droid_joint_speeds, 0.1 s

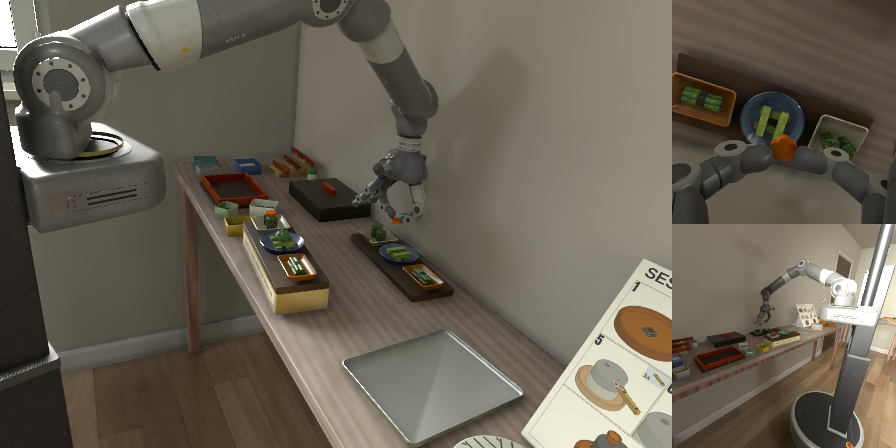R joints 29 61 30 74 -50 63 -94, 715 -136 121, 0 0 -100, 10 100 0, 18, tips 0 -22 158, 30 116 164, 0 19 160, -30 116 164. Torso joints 914. Base. Camera -198 -781 580, 67 62 -40, 70 -70 9

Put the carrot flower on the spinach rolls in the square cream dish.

[-0.35, 0.21, 0.01, -0.34, -0.01, 0.09, 0.01, 0.98, 0.000, 0.000, 0.000, 0.000, 0.000, 0.000, 0.000, 0.000, 0.000, 0.000, 0.000, 0.000, 0.000, 0.000, 0.000, 0.00]
